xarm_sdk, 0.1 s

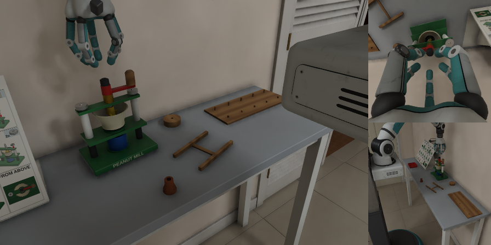R 615 294 1129, 0 0 -100, 88 48 0, 46, tips 0 -31 147, 29 -9 146, 18 25 147, -18 25 147, -29 -9 146. Base. Camera -6 458 1288, 74 -46 -49, -55 -83 -4
arm.set_servo_cartesian([615.0, 293.9, 1129.0, -179.9, -0.1, 118.5])
arm.set_gripper_position(245)
arm.move_thumb(0.0, -31.0, 146.6)
arm.move_index(28.7, -9.2, 146.2)
arm.move_middle(18.2, 24.5, 146.8)
arm.move_ring(-18.3, 24.9, 146.7)
arm.move_little(-29.1, -9.4, 146.3)
base.move(0.0, 0.0, 0.0)

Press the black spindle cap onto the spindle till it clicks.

arm.set_servo_cartesian([594.6, 284.2, 1163.8, -179.7, -0.1, 118.5])
arm.set_gripper_position(293)
arm.move_thumb(0.0, -34.7, 146.6)
arm.move_index(34.2, -10.6, 146.2)
arm.move_middle(20.4, 28.5, 146.8)
arm.move_ring(-20.6, 29.0, 146.7)
arm.move_little(-33.2, -10.8, 146.3)
base.move(0.0, 0.1, 0.0)
